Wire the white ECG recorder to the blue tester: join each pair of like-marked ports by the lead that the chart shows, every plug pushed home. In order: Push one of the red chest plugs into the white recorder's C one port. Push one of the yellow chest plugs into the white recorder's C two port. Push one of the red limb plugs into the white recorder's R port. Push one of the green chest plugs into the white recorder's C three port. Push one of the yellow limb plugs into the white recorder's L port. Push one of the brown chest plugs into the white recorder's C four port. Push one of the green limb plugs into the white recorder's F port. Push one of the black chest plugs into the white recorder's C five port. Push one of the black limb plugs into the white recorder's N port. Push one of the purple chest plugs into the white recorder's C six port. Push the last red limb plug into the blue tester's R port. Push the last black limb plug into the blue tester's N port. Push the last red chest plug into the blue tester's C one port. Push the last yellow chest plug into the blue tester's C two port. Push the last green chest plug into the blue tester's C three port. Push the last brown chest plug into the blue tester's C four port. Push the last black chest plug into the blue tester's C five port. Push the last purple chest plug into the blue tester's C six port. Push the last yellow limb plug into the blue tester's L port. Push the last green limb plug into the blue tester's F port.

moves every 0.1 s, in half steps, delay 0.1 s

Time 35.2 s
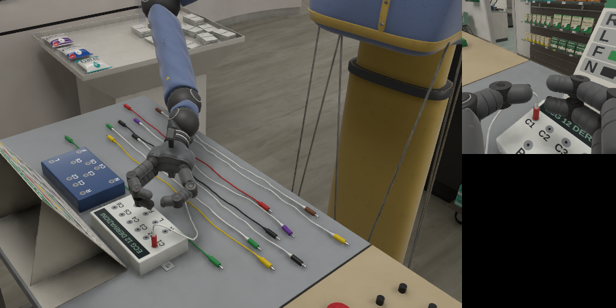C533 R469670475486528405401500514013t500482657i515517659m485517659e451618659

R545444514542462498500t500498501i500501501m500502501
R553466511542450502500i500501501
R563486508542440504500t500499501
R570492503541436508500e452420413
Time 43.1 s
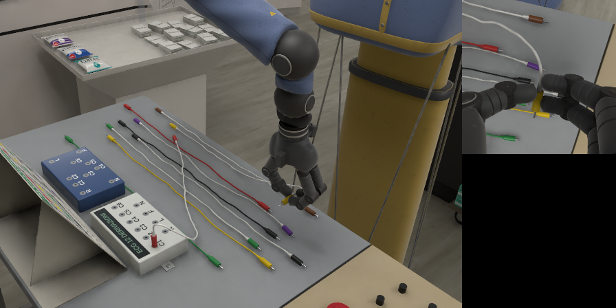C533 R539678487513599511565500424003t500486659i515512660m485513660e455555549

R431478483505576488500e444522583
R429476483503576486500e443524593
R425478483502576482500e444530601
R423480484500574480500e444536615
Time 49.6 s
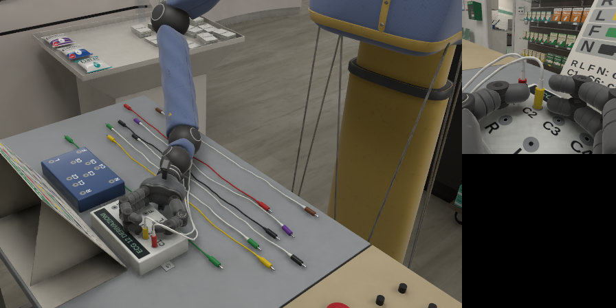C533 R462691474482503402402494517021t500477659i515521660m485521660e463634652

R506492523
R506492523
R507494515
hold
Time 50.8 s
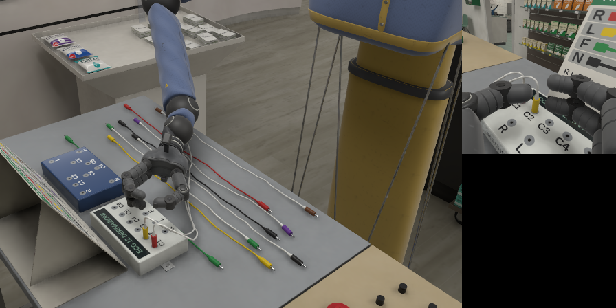C533 R463675482483521404401494516014t500481658i515518660m485519659e451617664

R524422526541472496500e431374525
R528444525542462498500t500499500
R534468521542452500500
R538484518542444502500
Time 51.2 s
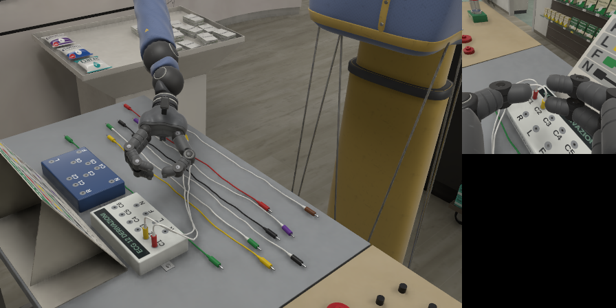C533 R470664488506547412401494490016t500480659i515518660m485519659e439594666

R543490516542438506500
R545492516541436510500e460430412
R549492517541434516500e463432388
R551490517540432520500e469436366
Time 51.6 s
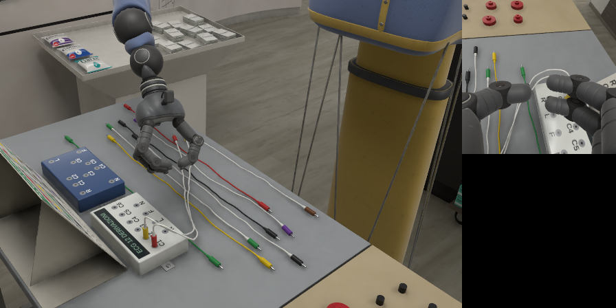C533 R480664492534570437415494447016t500480659i515518660m485519659e432580650

R555492515540432526500e476438351
R555492515535432530500e486434340
R555494515529430533500
R555496515523428532500
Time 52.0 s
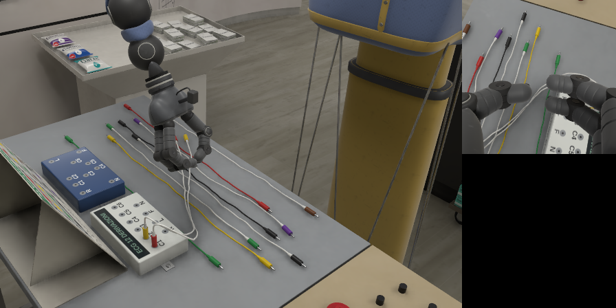C533 R491663496540588473451496413016t500480659i515518660m485519659e428568622

R555500515517426532500
R553504515513424529500
R551508517508424525500e526462380
R549512515504424520500e526466398
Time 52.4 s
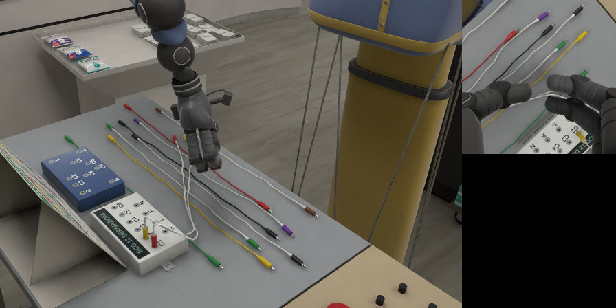C533 R501665500528596498503497400016t500480659i515518660m485519659e432560596

R547514515500422516500e527474410
R545516514501422512500e528480418
R543516514499424510500e528446418
R543516514497426508500e530414417
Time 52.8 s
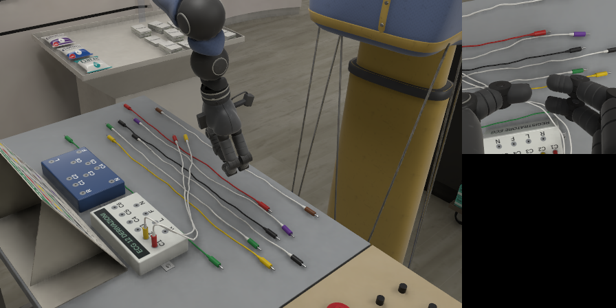C533 R509669504516598510557499418016t500480659i515518660m485519659e437552578

R541514516495424508500e531432427
R540516518493424507500e528468444
R540516518493424505500
R540518518494422503500
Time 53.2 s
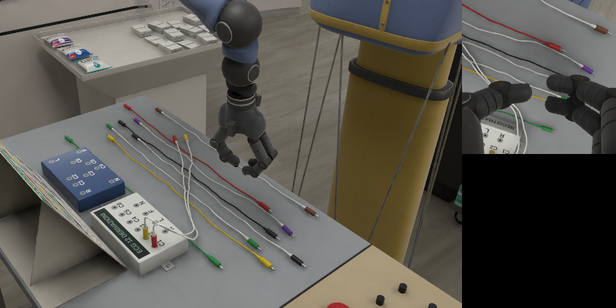C533 R516673507506599511589500455016t500480659i515518660m485519659e442542567

R541516516492422501500
R543518516492424501500e517502474
R542518518492424499500
R543518516492422499500
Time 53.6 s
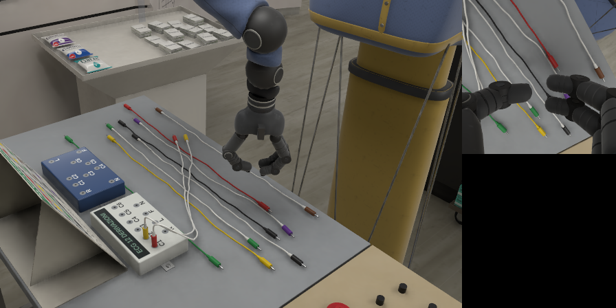C533 R525677511499600506598500517016t500480659i515518660m485519659e447542559

R540522518492424497500e502530500
R539526516494428495500e498530504
R525538512496450498500
R514548505498476500500
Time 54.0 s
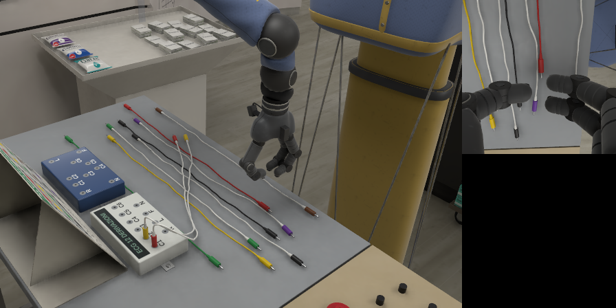C533 R532684514499600501578500562016t500480659i515518660m485519659e449548557

R506536503498494500500
R504514500
R502500500
hold
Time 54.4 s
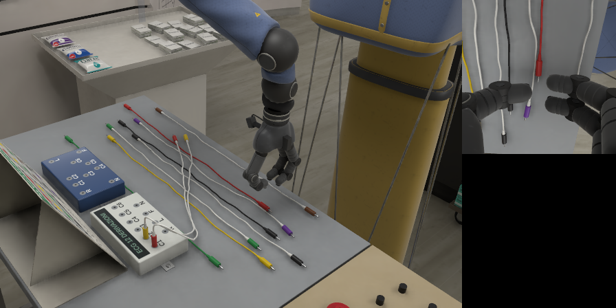C533 R533689514500600500577500564016t500480659i515518660m485519659e449552557

R502498500
R498514504
R493536509
R488558517
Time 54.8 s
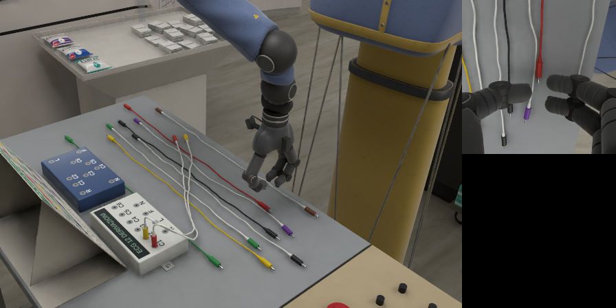C533 R532693515500600500577500564016t500480659i515518660m485519659e448555558

R484570521500500500500
R490566517e496542518
R497548510
R507526507
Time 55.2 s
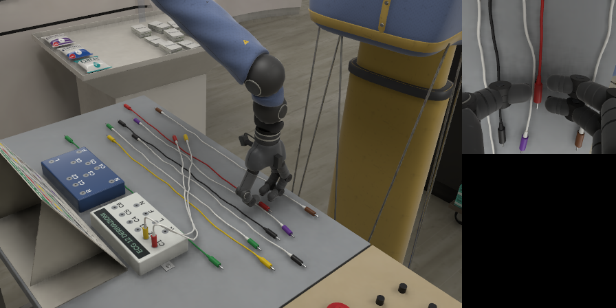C533 R529706518500600500577500564016t500480659i515518660m485519659e448563561

R515510510
R513506509
R508510505
R504510502
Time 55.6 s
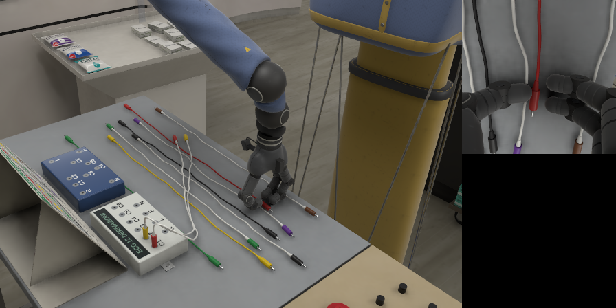C533 R531708519500600500577500564016t500480658i515518660m485519659e449566561

Rt500500501
hold
Rt500500502i500501500
Rt500498502i500498500m500498500
Ri500496501m500496501
hold
Ri500495501m500496501
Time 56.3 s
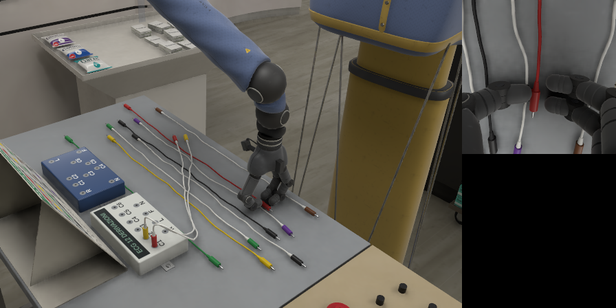C533 R531708519499600499577501564015t500479657i515516660m485517660e449566561

Ri500495500m500495500
Ri500495500m500495500
Ri500495500m500495500
Ri500495500m500495500
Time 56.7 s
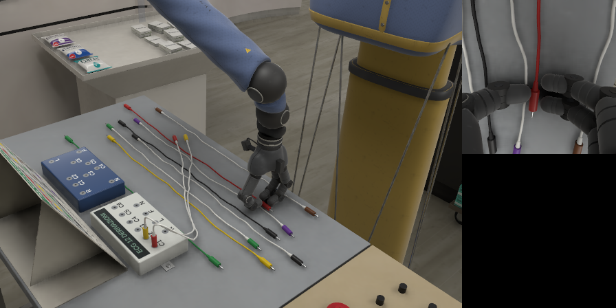C533 R531709519499600500577501564009t500479657i515510660m485511660e449566561

Ri500495500m500495500
Ri500495500m500495500
Rt500502501i500499499m500499499
Rt500504500i500498499m500498499
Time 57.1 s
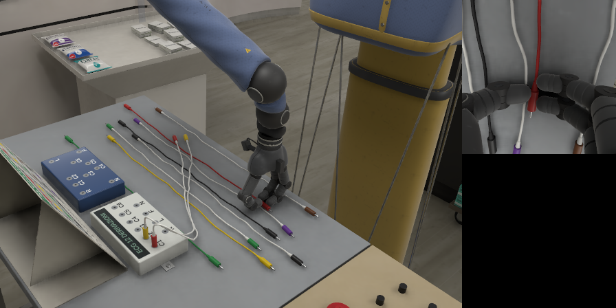C533 R531708520499600500577501564005t500479657i515505660m485507660e449566561

R502504500t500505500
R504494500
R504480502
R504468502t500504500i500497499m500497499
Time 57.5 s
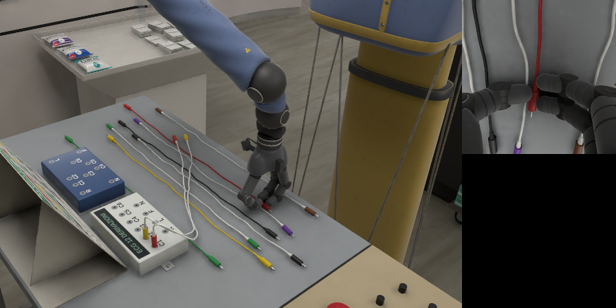C533 R531708520500600500577500564003t500481658i515506660m485507660e448565561

R502462500
R504462500t500505498i500496498m500496498
R502462500
R502472500t500506498i500495498m500494498
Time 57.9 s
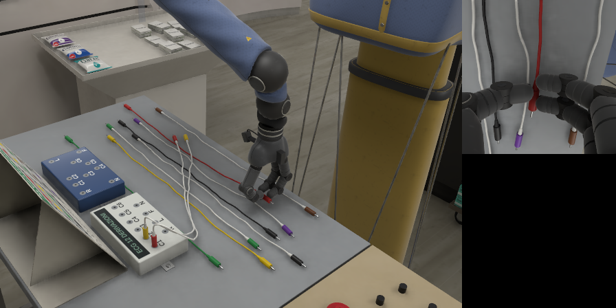C533 R531700520500600500577500564002t500482658i515505660m485507660e447560562

hold
Rt500507497i500494497m500494497
Rt500508496i500493496m500493496
R502498500500502500500
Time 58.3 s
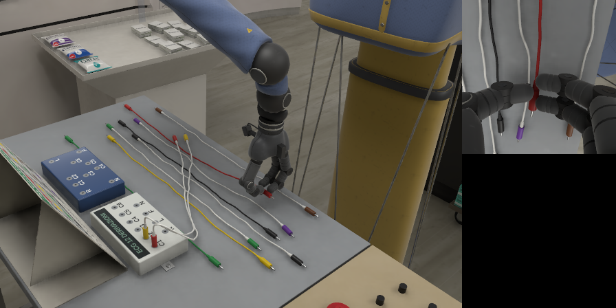C533 R531698520500600500577500564001t500482659i515505661m485506661e447559562

R500488504500516500500t500509495i500492496m500492496e493492509
R493476511500534500500e486488521
R486464517500552500500e479484532
R484456521500568500500t500511494i500491495m500491495e476484538
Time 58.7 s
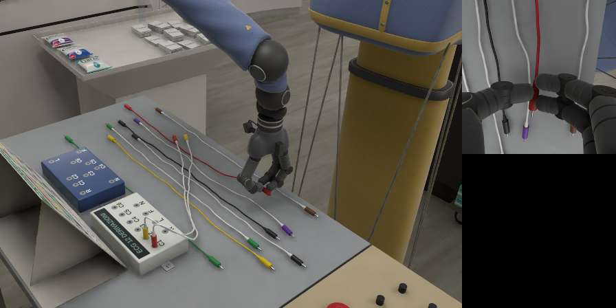C533 R530695521500600500586500550001t500482659i515505661m485506661e445557565

R479454512502576502500e479482532
R476458500506576501500t500512493i500490494m500490494e483482526
R474464483510576499500e488484519
R471470471510576499500e493488513
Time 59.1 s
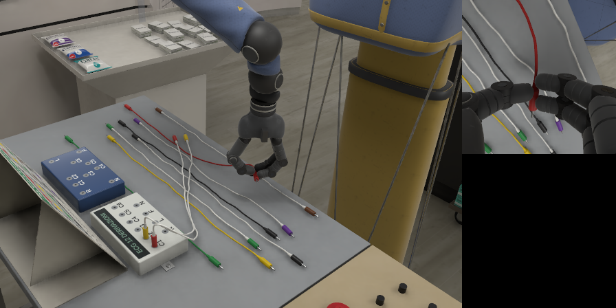C533 R524686523501600502600500498001t500482659i515504661m485506661e441553570

R467472465512576499500t500514493m500489494e490492515
R466474462513576495500t500514492i500489493m500488493e488496523
R464474462511576493500e485500531
R466474462511576493500t500515491i500488492m500487492e482504536
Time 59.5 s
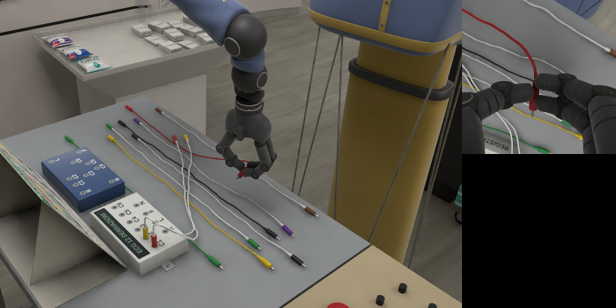C533 R517681515507599510583500444001t500482659i515504661m485506661e439552575

R466474462509576491500e482512542
R466476462507576491500e479512550
R465476464505576488500t500516491i500487492m500486492e478516556
R465476464503576486500e478522564
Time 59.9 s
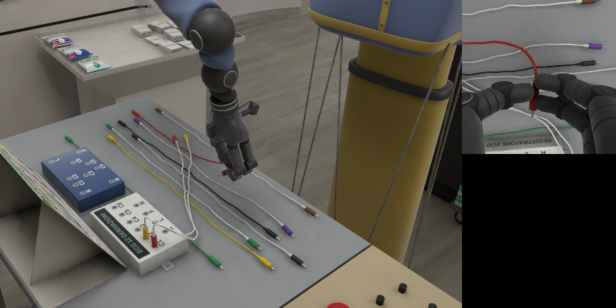C533 R509676507519598509540500408001t500482659i515504661m485506661e435554584

R463478466502576482500t500517490i500486491m500485491e476528576
R461480466500574478500e475528588
R457484468494572475500t500518488i500486490m500484490e476534598
R457486468491572473500
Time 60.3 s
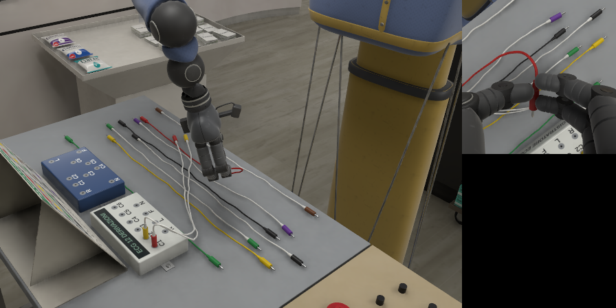C533 R501671500534594496486501401001t500482660i515504661m485506661e430559601

R457490470487570471500
R455492469481568468500t500520487i500485489m500483489
R453494471475568467500e498562641
R455496471469568471500
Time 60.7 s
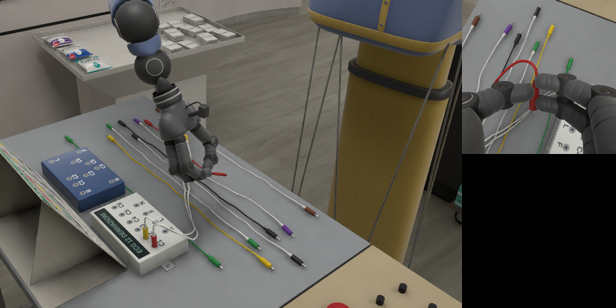C533 R491669492544583467439501421000t500482660i515504661m485506661e428571626

R457496472464566474500
R459498472462566476500
R459498470458566482500e532574608
R461500470457566488500e538578586
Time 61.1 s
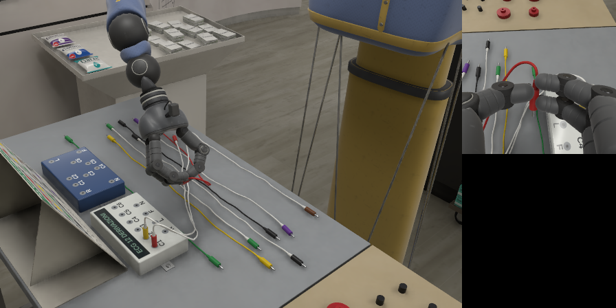C533 R480668485533564431409501458000t500482660i515504661m485506661e433585649

R468506475457558492500e544588567
R478518482456550496500e550598545
R485528486454544497500e558610528
R493542491452536501500e567620511
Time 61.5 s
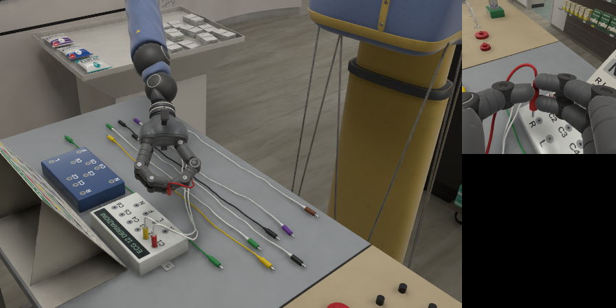C533 R472670479505540408400500495000t500483660i515504661m485506661e442603658

R502558496451530503500e579628496
R508558501457524506500e578620486
R510550503465518507500e570600481
R508532503475512506500
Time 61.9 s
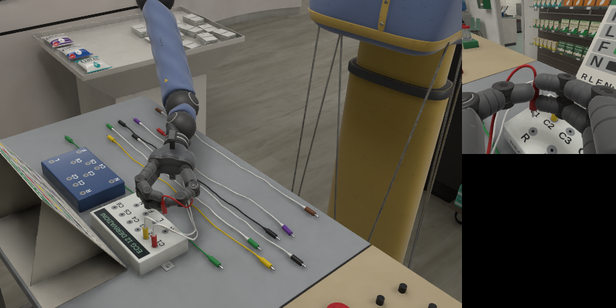C533 R470680478487511401401501513000t500483660i515504661m485506661e456625656

R508512501
hold
hold
hold
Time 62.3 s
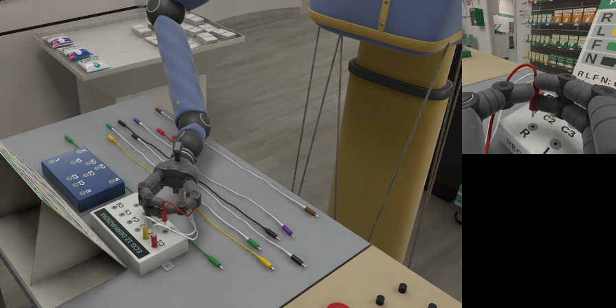C533 R470683479483503402401500517000t500483660i515504661m485507661e459629655

hold
hold
R504496498
hold
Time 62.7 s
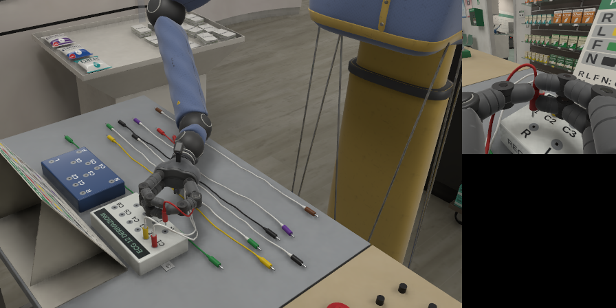C533 R471683478483503402401500517000t500483660i515504661m485507661e459629655

hold
hold
R501510508
R501520514
R501518510
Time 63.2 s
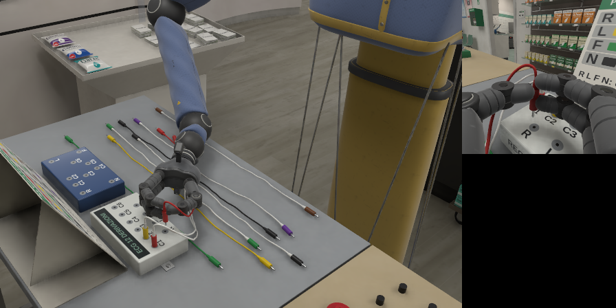C533 R471685479483503402401500517000t500483660i515504661m485507661e460630656

R500510498
R501508492
R503508492
R502506496
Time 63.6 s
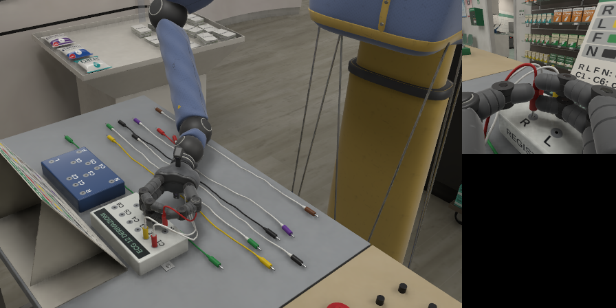C533 R470687479483503402401500517000t500483660i515504661m485507661e461631655

R502506500
R504506504
R505506507
hold
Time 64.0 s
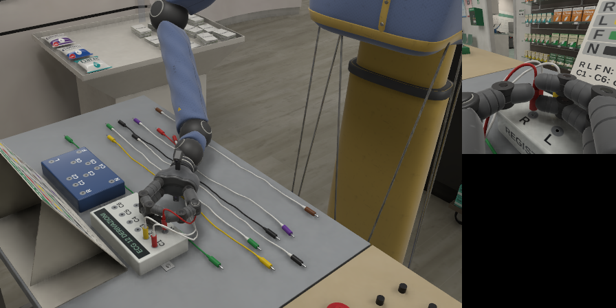C533 R470689479483503402401500517000t500483660i515504661m485507662e462632655

hold
Rt500521486i500484489m500481488
hold
hold
R504506502
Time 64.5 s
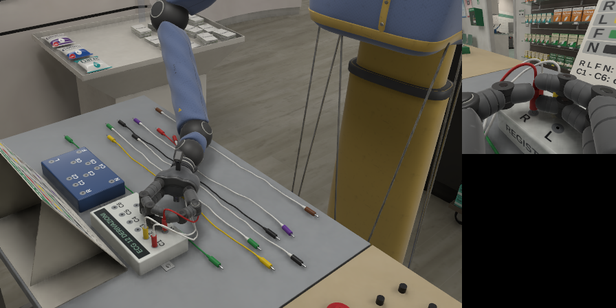C533 R470689479483502402402500517000t500483660i515504661m485506662e462632655

R504512502e499500494
R504516502
R504520502
R504522504
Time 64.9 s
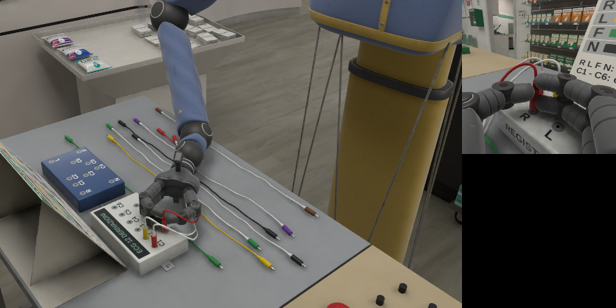C533 R470690479483502402402500517000t500483660i515504661m485506662e462632654

R504520504
R504516502
R504514502
R504508502
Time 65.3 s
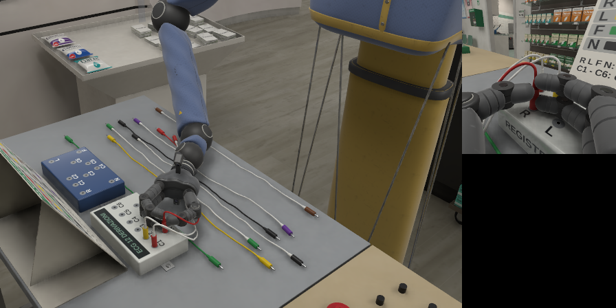C533 R470691479483502402402500517000t500483660i515504661m485506662e462633653

R504502502
R504500502
hold
hold
